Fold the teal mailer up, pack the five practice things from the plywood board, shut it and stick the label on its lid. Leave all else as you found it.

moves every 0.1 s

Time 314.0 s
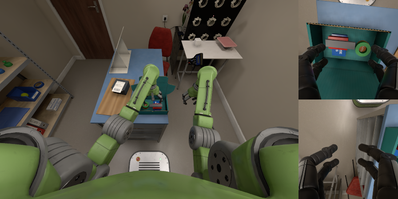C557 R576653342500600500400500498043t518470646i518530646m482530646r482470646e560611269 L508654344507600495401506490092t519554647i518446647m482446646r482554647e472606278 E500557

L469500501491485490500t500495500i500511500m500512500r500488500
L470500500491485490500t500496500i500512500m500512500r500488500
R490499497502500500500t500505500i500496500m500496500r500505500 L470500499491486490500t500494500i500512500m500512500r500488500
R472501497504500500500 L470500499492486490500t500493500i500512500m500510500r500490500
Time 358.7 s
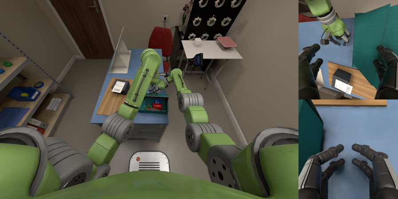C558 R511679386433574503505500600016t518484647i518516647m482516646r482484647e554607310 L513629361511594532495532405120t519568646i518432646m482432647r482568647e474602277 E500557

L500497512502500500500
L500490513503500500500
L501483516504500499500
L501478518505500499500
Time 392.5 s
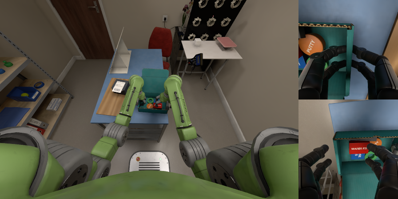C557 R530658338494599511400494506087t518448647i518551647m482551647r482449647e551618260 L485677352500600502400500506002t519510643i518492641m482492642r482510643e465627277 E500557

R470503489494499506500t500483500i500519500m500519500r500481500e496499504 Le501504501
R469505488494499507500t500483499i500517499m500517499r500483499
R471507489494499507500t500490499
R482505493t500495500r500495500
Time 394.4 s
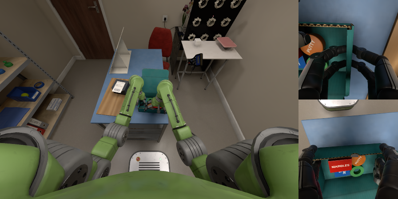C557 R516669333484599500401484506126t518426647i518574646m482574646r482426647e549621261 L485678352500600502400500506002t519510643i518492641m482492642r482510643e465627277 E500557

R500523500
R500519499
R500515499
R499513500
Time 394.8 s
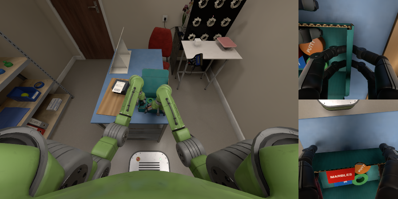C557 R516677332484599501401484506126t518426647i518574646m482574646r482426647e550624260 L485678352500600502400500506002t519510643i518492641m482492642r482510643e465627277 E500557

R499508500
hold
hold
Rt500503500i500496501m500496501r500503500
Rt500503501i500494502m500495502r500504501
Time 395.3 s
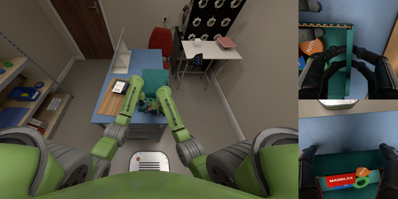C557 R515679333484599501401484506126t518427647i518573646m482573646r482427647e550625260 L485678352500600502400500506002t519510643i518492641m482492642r482510643e466627277 E500557

Rt500508503i500486504m500486504r500513504
Rt500501500i500499500m500499500r500501500
Rt500505501i500492502m500492502r500508502
Rt500510502i500485503m500485503r500517504
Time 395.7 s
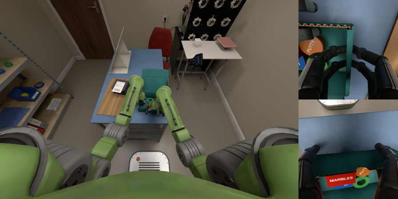C557 R516679333484599501401484506118t518432648i518566648m482566648r482432648e550625260 L485678352500600502400500506002t519510643i518492641m482492642r482510643e465627277 E500557

Rt500512502i500482503m500482503r500519503
R500501500t500511502i500482502m500482502r500521503
Rt500504500i500493500m500493500r500512501
R501502499t500504501i500494501m500490501r500515502
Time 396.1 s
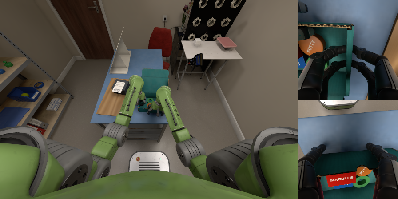C557 R516679333485599501401485506085t518445651i518546651m482553651r482441650e550625260 L485678352500600502400500506002t519510643i518492641m482492642r482510643e465627278 E500557

R501502499t500499500i500501500m500494501r500510502
R501502499t500502500i500498500m500490501r500514502
R501502499t500503500i500496500m500487501r500516502
Rt500499500i500501500m500492501r500510502
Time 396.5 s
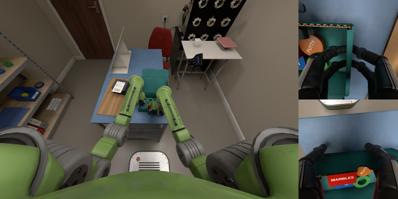C557 R516679333485599501401485506081t518447651i518544652m482555651r482443651e550625259 L485678352500600502400500506002t519510643i518492641m482492642r482510643e466627278 E500557

Rt500501500i500498500m500487501r500514501
Rt500502500i500497500m500486501r500515501
Rt500510498i500488496m500477497r500524497
Rt500510498r500523498
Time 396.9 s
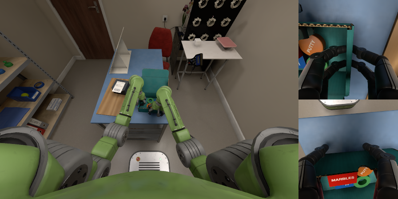C557 R516679333485599501401485506067t518453650i518536650m482554650r482444649e550625259 L485678352500600502400500506002t519510643i518492641m482492642r482510643e466627277 E500557

R500502500i500493497
Ri500499499m500479499
Ri500501500
hold
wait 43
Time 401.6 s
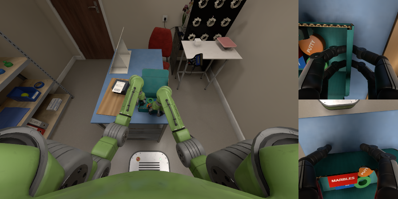C557 R517680333485599501401485506060t518457649i518533648m482554648r482444648e550625259 L485678352500600502400500506002t519510643i518492641m482492642r482510643e466627277 E500557

R500494500500500500500
R500486500500500499500
R500477501500500496500
R499471501500500493500
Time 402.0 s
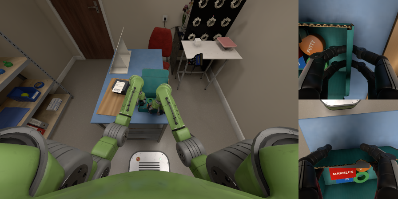C557 R517673333488599501401488506060t518457649i518533648m482554648r482444648e549623260 L485678352500600502400500506002t519510643i518492641m482492642r482510643e465627277 E500557

R499466502499500490500
R499465503499500489500
R500470510499500490500
R501480517499500493500
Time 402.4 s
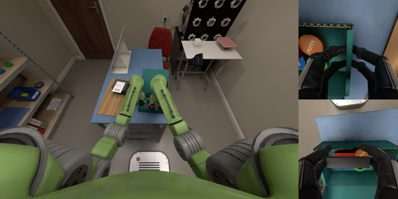C557 R517661336502600500400502506060t518457649i518533648m482554648r482444648e546615265 L485678352500600502400500506002t519510643i518492641m482492642r482510643e466627277 E500557

R502494522499500496500
R502507521
R502520514
R500526507
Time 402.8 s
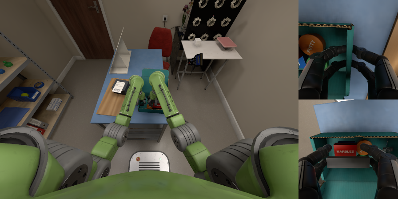C557 R518665343505600499400505506060t518457649i518533648m482554648r482444648e543614273 L485678352500600502400500506002t519510643i518492641m482492642r482510643e466627277 E500557

R500520502
hold
hold
hold
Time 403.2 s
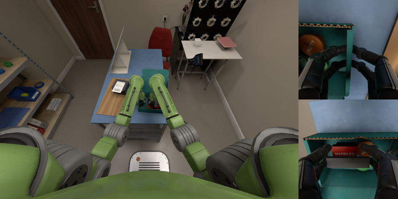C557 R518668343504600499400504506060t518457649i518533648m482554648r482444648e543617273 L485678352500600502400500506002t519510643i518492641m482492642r482510643e466627277 E500557

R499504499
R500509499e500509499 Le500501499
R500511499
R500510500t500499500i500501500r500522500
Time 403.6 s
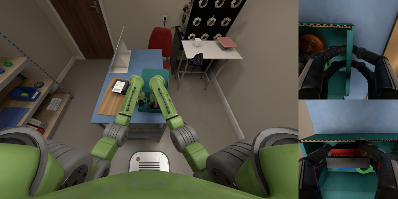C557 R518671343504600499400504506060t518457649i518533648m482554648r482444648e544619273 L485677352500600502400500506002t519510643i518492641m482492642r482510643e466627277 E500557

R500506500t500494500i500508501m500486501r500515501
Rt500485499i500521500m500499500r500502500
Rt500481498i500528499m500508499r500493499
Rt500485498i500523498m500509498r500492498
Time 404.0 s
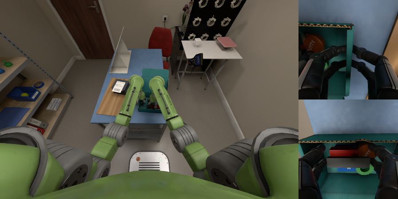C557 R518673343504600500400504506098t518441648i518555649m482558648r482441648e544620272 L485677352500600502400500506002t519510643i518492641m482492642r482510643e466627277 E500557

Rm500509498r500492498
R499500500m500504499r500496499
Rr500499500
hold
hold
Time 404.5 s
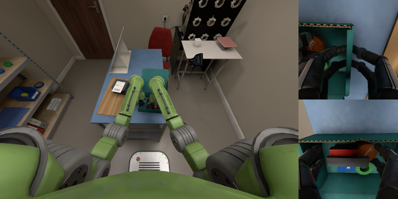C557 R518673343504600500400504506111t518436647i518563647m482564647r482436647e544620273 L485677352500600502400500506002t519510643i518492641m482492642r482510643e466627277 E500557

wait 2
R500497499
R501481499 Le500505501
R503464500501502500500t500499500i500502500m500501500r500499500
R507455500503506501500
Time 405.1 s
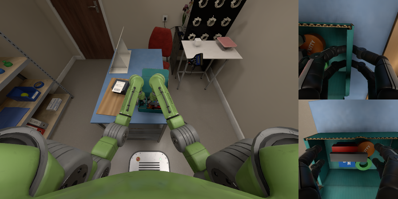C557 R518665343504600500400504507112t518436647i518564647m482564647r482436647e544616272 L485677352500600502400500506002t519510643i518492641m482492642r482510643e466627277 E500557

R511455500503510501500 Lt500483491i500525486m500525486r500473485
R513456501504514502500e505483496 Lt500494497i500509496m500509496r500490496
R512459502505517502500t500498500i500503500m500502500r500497500e504489498 L499502499t500501500i500500501m500500501r500500501
R508467504506519503500t500497500m500503500e503496501 L499486498t500501500i500499500m500499500r500501500
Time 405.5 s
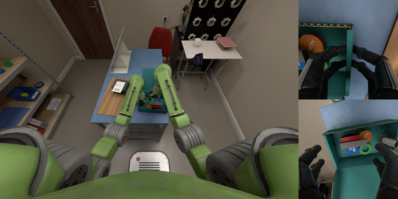C557 R523648344501600507403500525116t518434647i518566647m482566647r482434647e546610271 L485677352500600502400500506005t519512643i518491642m482491643r482511643e466627277 E500557

R503473506505519504500e501496503 L499468498i500501500e500492500
R498477507505519505500e499498505 L498457499499498500500i500501499
R496480507505518504500e498498505 L497460498498496499500t500503500i500498499m500498499r500503499e501487507
R495481507506518504500 L495469499496492497500t500514502i500486502m500486502r500514502
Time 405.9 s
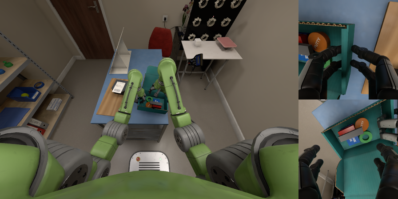C557 R523639346498599514414491550120t518432647i518568647m482568646r482432647e546610271 L485665351501600501400501504009t519513643i518488643m482488643r482513643e466624278 E500557

R494483507506518505500 L492480499494489495500t500525503i500475503m500475503r500524503
R494481508506518505500e497499506 L489487499493485494500t500532501i500468502m500468501r500525502
R494482509505518505500 L488493498492483493500t500526500i500475501m500475501r500522501
R494482509505518505500 L488495499492483493500t500517500i500481500m500482500r500519500
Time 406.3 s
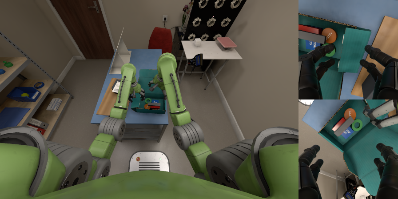C557 R520632350496597522430481569120t518432647i518568647m482568646r482432647e545609273 L481659350510599493402508484071t519546646i518459646m482458646r482538646e463617281 E500557

R495482509506518505500 L489495499492483493500i500488501m500489501r500514501
R495483510505518505500e496497508 L491496499492483493500t500502501i500493501
R495485513503519505500 L493498499492483493500r500504500
R495488518501519505500 L495500501493483493500m500499500
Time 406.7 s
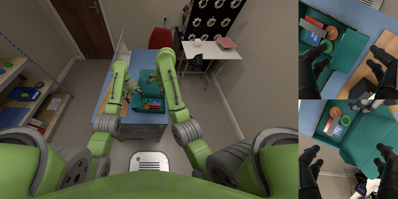C557 R518626356496596529452473583120t518432647i518568647m482568646r482432647e543607276 L478658350522596486410515460090t519553646i518447647m482447647r482552647e459612284 E500557

R495491523499518506500 L496502502493483493500
R495492526499518506500 L497502502492483494500
R496493528498518506500 L498502502492483494500
R496494528498518506500 L499502501492483493500
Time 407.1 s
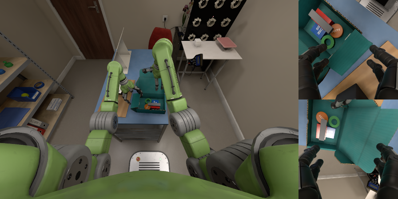C557 R516623366496596527478472594120t518432647i518568647m482568646r482432647e541600285 L477658351535592482424517437090t519553647i518447647m482447647r482553647e456609285 E500557

R497495528497518506500 L499502501493483493500
R497498528496516506500 L499502501493483493500
R498502528495513505500 L498503501492483493500
R500509529493508503500 L498503501492483493500
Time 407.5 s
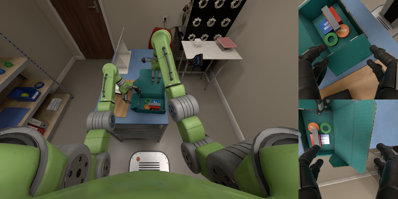C557 R514622378495597522502478598120t518432647i518568647m482568646r482432647e539592296 L476659352548586483443516419090t519553647i518447647m482447647r482553647e453609285 E500557

R502514527492504502500e498486534 L499503501492483493500m500501500
R502510517495502501500 L499503501492482493500
L500504500492482493500
L500504498493483493500
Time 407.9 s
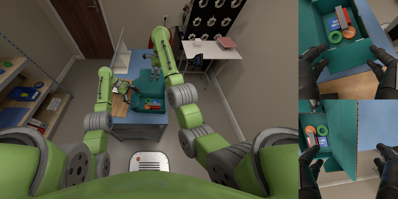C558 R514626385494599513507487599120t518432647i518568647m482568646r482432647e538587305 L476660352560579487466510406090t519553647i518447647m482447647r482553647e450609283 E500557

R501499497 L502505497493483493500
L501506498493483493500
L502507499493484494500m500499500
L501504499495490496500
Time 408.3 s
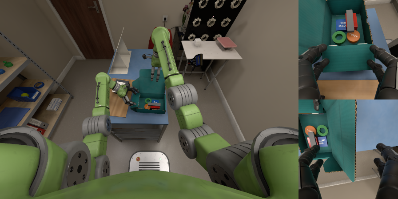C557 R514626385494599514506486599120t518432647i518568647m482568646r482432647e538588306 L477663353569572495490503401090t519553647i518447647m482448647r482552646e449612281 E500557

L501501499498496498500
hold
hold
hold
